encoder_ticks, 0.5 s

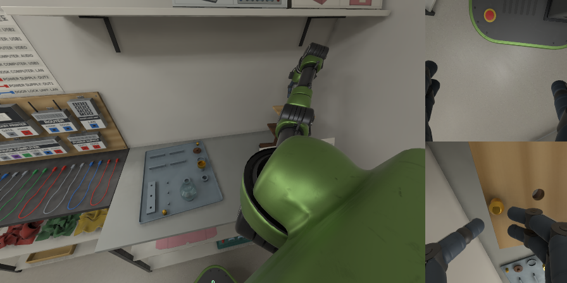R joints 75 84 41 15 -87 160, 297 -938 1154, 0 -1 -100, -63 77 -1, 26, tips 0 -22 145, 12 21 146, -12 20 146. L joints 0 -55 130 0 -108 0, 73 220 619, 13 0 -99, -99 0 -13, 126, tips 0 75 145, 12 -74 147, -12 -74 147. Torso joints 478. Base. Head -47 41. Camera 88 -65 1492, 52 -55 -65, -73 -68 0
2905,3001,2512,2222,1061,3865,26,0,-22,145,12,21,146,-12,20,146,2048,1423,3527,2047,821,2046,126,0,75,145,12,-74,147,-12,-74,147,478,0,0,2048,1516,2511

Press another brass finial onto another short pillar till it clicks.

2837,2936,2689,2249,959,3852,30,0,-24,146,12,24,146,-12,23,146,2047,1423,3527,2047,821,2047,126,0,75,145,12,-74,147,-12,-74,147,478,0,0,2048,1516,2511
